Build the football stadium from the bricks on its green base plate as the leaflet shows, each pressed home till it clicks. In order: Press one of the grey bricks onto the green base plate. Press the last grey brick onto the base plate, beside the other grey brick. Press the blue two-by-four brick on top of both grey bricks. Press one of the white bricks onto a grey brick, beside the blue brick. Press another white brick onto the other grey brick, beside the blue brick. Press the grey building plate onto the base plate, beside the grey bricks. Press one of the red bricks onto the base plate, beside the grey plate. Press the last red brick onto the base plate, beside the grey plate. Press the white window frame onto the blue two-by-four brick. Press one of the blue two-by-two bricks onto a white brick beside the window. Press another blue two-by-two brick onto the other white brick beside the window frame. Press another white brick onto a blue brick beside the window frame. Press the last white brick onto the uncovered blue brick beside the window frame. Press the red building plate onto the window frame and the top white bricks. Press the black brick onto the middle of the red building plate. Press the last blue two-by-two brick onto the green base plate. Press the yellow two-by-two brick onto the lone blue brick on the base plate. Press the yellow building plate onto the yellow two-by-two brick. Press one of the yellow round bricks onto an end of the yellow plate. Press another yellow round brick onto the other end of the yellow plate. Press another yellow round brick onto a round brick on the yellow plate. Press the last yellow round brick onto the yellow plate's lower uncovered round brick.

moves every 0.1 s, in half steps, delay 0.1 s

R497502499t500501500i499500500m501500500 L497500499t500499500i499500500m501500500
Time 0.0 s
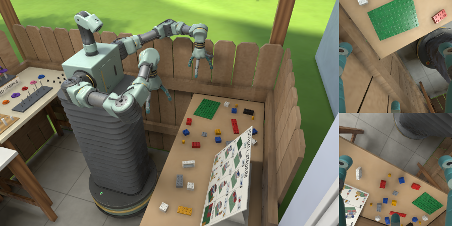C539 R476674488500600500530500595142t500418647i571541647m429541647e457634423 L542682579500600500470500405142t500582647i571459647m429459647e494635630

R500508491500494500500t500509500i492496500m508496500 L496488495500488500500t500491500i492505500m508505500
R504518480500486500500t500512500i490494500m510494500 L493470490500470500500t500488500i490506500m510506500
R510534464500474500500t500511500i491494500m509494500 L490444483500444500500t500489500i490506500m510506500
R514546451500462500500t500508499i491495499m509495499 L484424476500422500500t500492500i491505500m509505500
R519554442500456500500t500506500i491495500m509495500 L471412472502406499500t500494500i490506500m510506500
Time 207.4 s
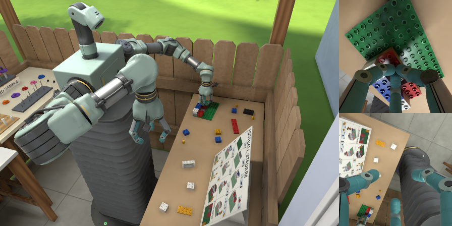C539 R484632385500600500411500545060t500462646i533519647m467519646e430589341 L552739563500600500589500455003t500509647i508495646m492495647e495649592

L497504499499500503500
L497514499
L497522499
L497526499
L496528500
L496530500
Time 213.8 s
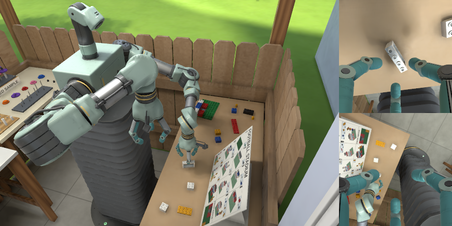C539 R484632385500600500411500545060t500462646i533519647m467519646e431589341 L517733446500600500505500400050t500533647i529484647m471484646e520659514

L498502501
L499502503
hold
L500502504
hold
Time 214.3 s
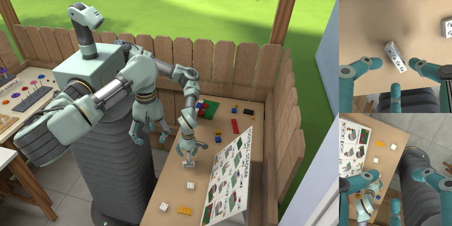C539 R484632384500600500411499545060t500462646i533519647m467519646e430589341 L517733445500600500505500400050t500533647i529484647m471484646e520659514

hold
hold
L501522502500498500500t500495500i495502500m504502500
L503542501500496500500
L501554502t500495500i496502500m504502500
L499544503t500497499i496503499m504502499
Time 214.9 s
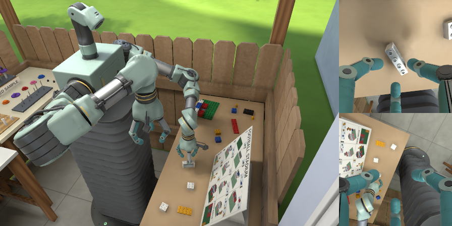C539 R484632384500600500411499545060t500462646i533519647m467519646e430589341 L517736445500600500506500400044t500529647i525485647m474485646e520661514

L499530503t500491497i488507495m512507496
L499518503t500500501i500501500m501500500
Lt500502501m498499501
hold
hold
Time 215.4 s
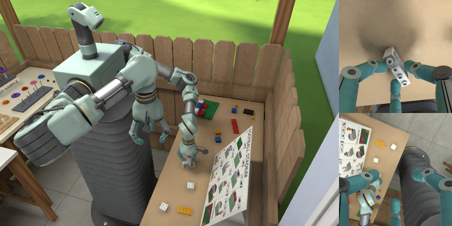C539 R484632384500600500411499545060t500462646i533519647m467519646e430589341 L517742445500600500507500400033t500525646i521488646m479488646e518665513

Li501499500
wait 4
L500500504
hold
hold
hold
L498502501t500496500i497502500m503502500
L497502499t500488500i490505500m510506500
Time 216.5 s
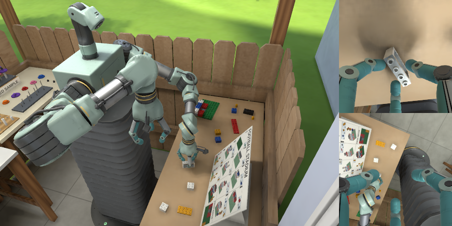C539 R484632384500600500411499545060t500462646i533519647m467519646e430589341 L517742446500600500507500400038t500527647i524487646m477487646e518665514

Li490505500
Lt500497499i496502499m504502499
Lt500492495i490506494m510506494
Lt500485491i483511488m517511488
Lt500482490i481513487m519513487
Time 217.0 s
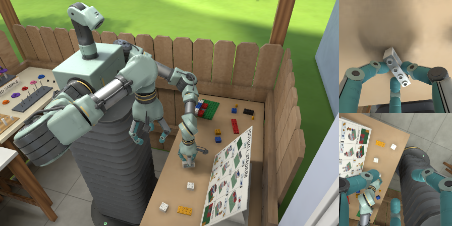C539 R484632384500600500411499545060t500462646i533519647m467519646e430589341 L517742445500600500507500400021t500519646i515490646m485490646e518665513

L497498504t500483491i485512490m515511490
L497486504t500482491m512511492
L498470505
L504454518500496500500
L507448537500486500500
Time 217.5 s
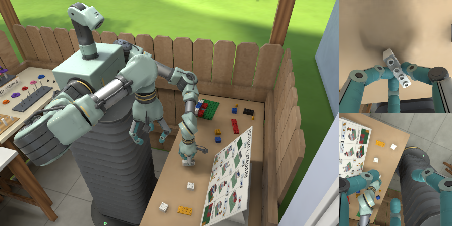C539 R484632384500600500411499545060t500462646i533519647m467519646e430589341 L517740445500600500507500400009t500518646i506493641m494492642e518664514

L514454566501460502500
L518468589502430504500
L523480604504410503500e497510599
L523488609504402503500
L524490610504402503500
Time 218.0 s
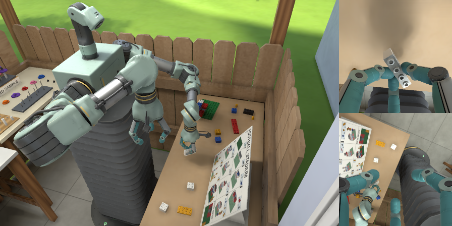C539 R484632384500600501411499545060t500462646i533519647m467519646e430589341 L520731459499600500540501408009t500518646i506493641m494492642e521660528

L524492610504402503500
L524492610505402502500
L523494609507402501500
L525494608507402501500
L525494608507402501500
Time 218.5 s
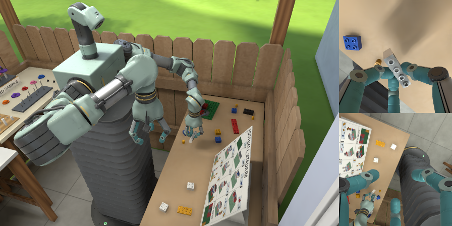C539 R484632384500600500411499545060t500462646i533519647m467519646e430589341 L526729483496600502591504460009t500518646i506493641m494492642e516663551

L526494610507404501500
L523492609507404501500
L523492609506404499500
L523492609509402500500
L523494609509402500500
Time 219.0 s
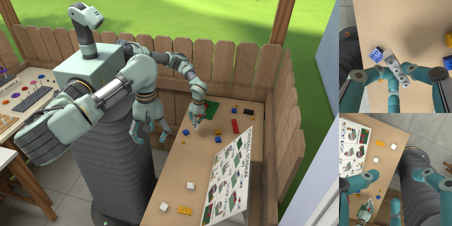C539 R484632385500600500411499545060t500462646i533519647m467519646e430589341 L531727506494600503595505532009t500518646i506493641m494492642e508663569

L525492608509402500500
L523492609511404499500
L525492608511404499500
L523494609511404499500
L525494608512402497500
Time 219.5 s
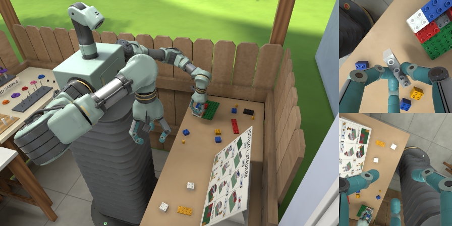C539 R484632385500600500411499545060t500462646i533519647m467519646e430589341 L537725530491599504549501587009t500518646i506493641m494492642e499660583

L523492609512402497500
L524492606513402498500
L522492607513404498500
L524492606514404498500
L523492609514404498500
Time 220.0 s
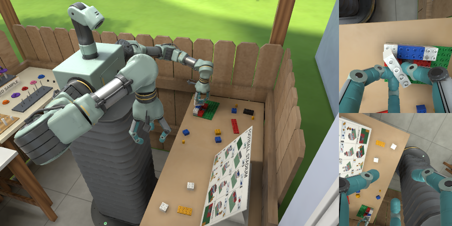C539 R484632385500600500411500545060t500462646i533519647m467519646e430589341 L542723553488599505477492597009t500518646i506493641m494492642e492657591

L522492607514404498500
L523492609513404496500
L523492604515408495500
L520494588512430497500
L513496565508458498500
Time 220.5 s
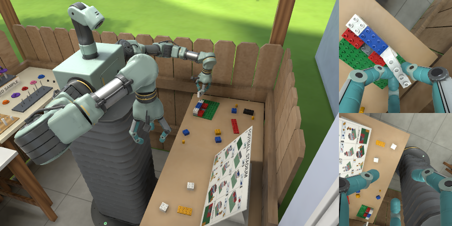C539 R484632385500600500411500545060t500462646i533519647m467519646e430589341 L548721577486599506419485556009t500518646i506493641m494492642e489655594

L506498535
L501498515
hold
hold
hold
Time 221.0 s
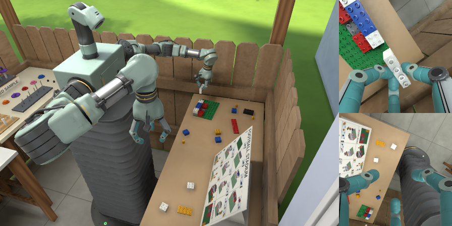C539 R484632385500600500411499545060t500462646i533519647m467519646e430589341 L550720586486599507410484540009t500518646i506493641m494492642e489654594

hold
hold
L496502497
L496502495
hold
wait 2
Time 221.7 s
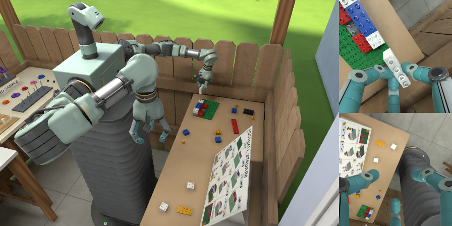C539 R484632385500600500411500545060t500462646i533519647m467519646e430589341 L550720585486599507410484540009t500518646i506493641m494492642e489654595

B500499500
B500491499
B500476498
L495496494 B499460496
B499451495
B499450494
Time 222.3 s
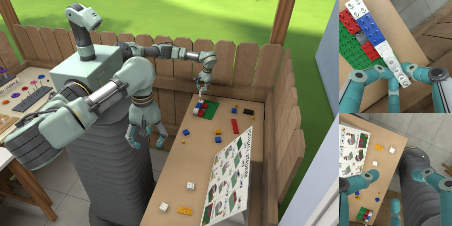C539 R481631376499600500411500545060t500462646i533519647m467519646e427589333 L548721575486599506410484541009t500518646i506493641m494492642e487654587

B500457495
B500471497
hold
hold
hold
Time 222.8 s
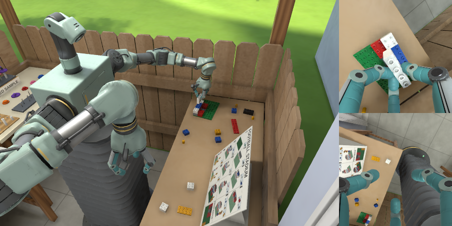C539 R474632357500600501411499546060t500462646i533519647m467519646e421589317 L543719557486599508411484542009t500518646i506493641m494492642e484654568

hold
hold
hold
hold
hold
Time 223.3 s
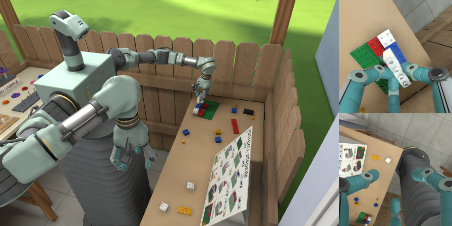C539 R474632359500600500411499546060t500462646i533519647m467519646e420589317 L544720558486599507411484542009t500518646i506493641m494492642e484654569

hold
hold
hold
hold
L499516498
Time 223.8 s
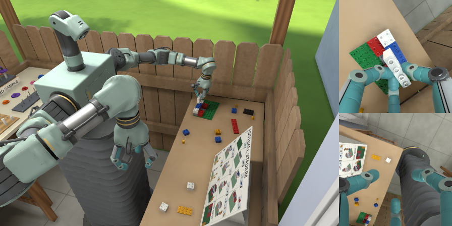C539 R475632360500600500411500546060t500462646i533519647m467519646e420589317 L544721559486599507411484542009t500518646i506493641m494492642e483654569

L499534498
L500546500
L500542500
L501526502
L498514501
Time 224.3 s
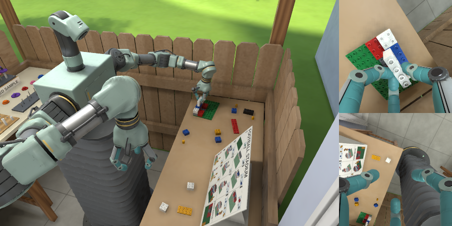C539 R475632359500600500411499546060t500462646i533519647m467519646e420589317 L545727559486599507411484542009t500518646i506493641m494492642e484657567

hold
hold
hold
L497508499501498502500
L498514501502498504500
L498516501e515500489
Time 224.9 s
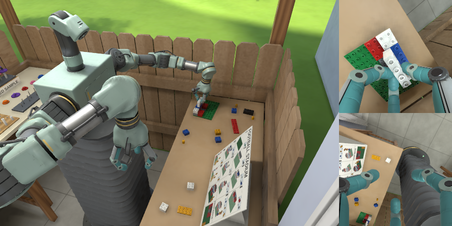C539 R474632359500600500411500546060t500462646i533519647m467519646e420589317 L544728559486599507410484542009t500518646i506493641m494492642e484658567

L498510501e514494493
L498504501
L499502503
hold
L497500504
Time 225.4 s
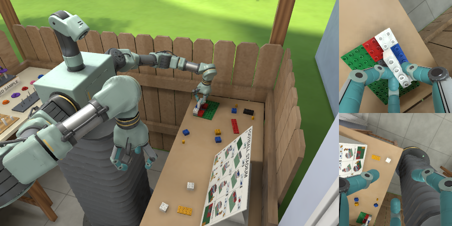C539 R475632359500600500411499546060t500462646i533519647m467519646e420589317 L545731559484598508410482541009t500518646i506493641m494492642e486658565

L495500503
L494500501
L494502496
hold
L497502495
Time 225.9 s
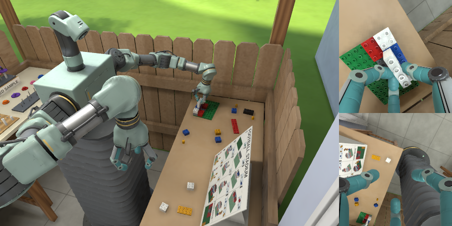C539 R475632359500600500411500546060t500462646i533519647m467519646e420589317 L544731560484598508410482541009t500518646i506493641m494492642e485658566

hold
hold
L498502501
hold
L498504501
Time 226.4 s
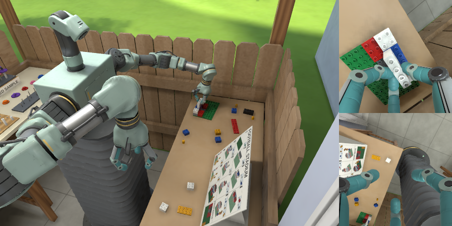C539 R475632359500600500411500546060t500462646i533519647m467519646e420589317 L544731559484598508410482541009t500518646i506493641m494492642e485658566

hold
hold
hold
L497506499
L497512499
L497514499
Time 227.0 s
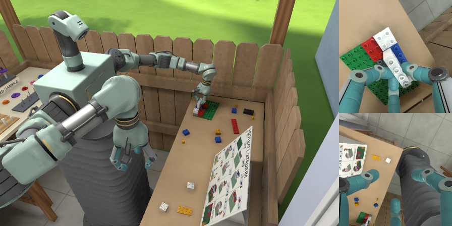C539 R474632359500600500411500546060t500462646i533519647m467519646e420589317 L545731559484598508410482541009t500518646i506493641m494493642e486658565

L497514499
hold
L497514499
hold
hold
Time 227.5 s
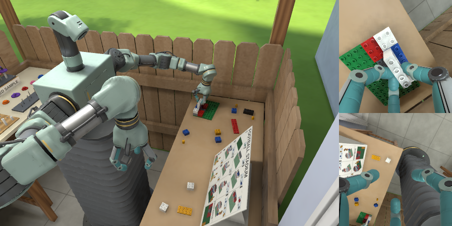C539 R474632359500600500411500546060t500462646i533519647m467519646e420589317 L545732559484598508410482541009t500518646i506493641m494493642e486659565

L496512500
L496514502
hold
hold
hold
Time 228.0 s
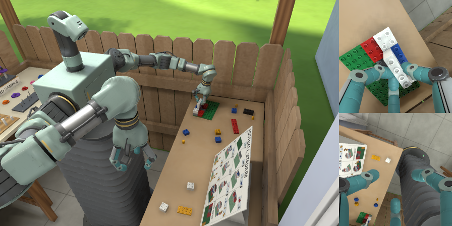C539 R474632359500600500411500546060t500462646i533519647m467519646e420589317 L545732559484598508410482541009t500518646i506493641m494493641e486659565

L498506501t500485492i493508494m508508494
L497508499t500498497i506500501m495501500
Lt500514500i521491505m479492504
Lt500519501i526488506m474488505
Lt500519502i525488505m474488505
Lt500509501i512494502m487493502
Lt500502500i504498500m496498500
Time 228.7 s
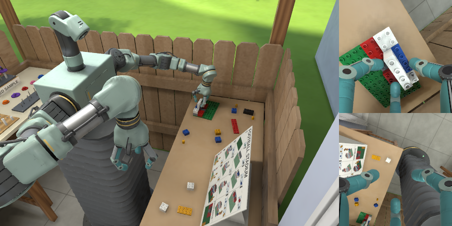C539 R475632360499600500411499546060t500462646i533519647m467519646e420589317 L545733559484598508410482541053t500536646i529483647m471483646e486659565

hold
L497492499
L497482499
L497466499
L496456497
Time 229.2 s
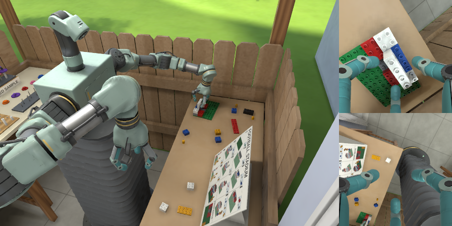C539 R475632359500600500411500546060t500462646i533519647m467519646e420589317 L545732559484598508410482541060t500538646i533481647m467481646e486659565

L490452485500504500500
L483456470498514501500
L476474458492542502500
L476490454486570502500
L475506452484592503500
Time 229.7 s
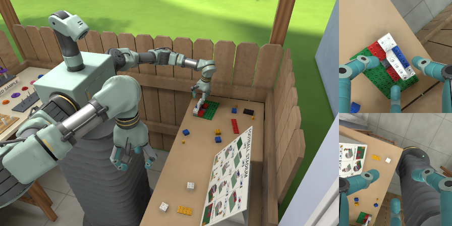C539 R474632359500600500411500546060t500462646i533519647m467519646e420589317 L543723555485599508414483548060t500538646i533481647m467481646e484654569

L475510452484600503500
L475514452484602503500
L473514453484602503500
L473514453486600502500
L475514452485600501500
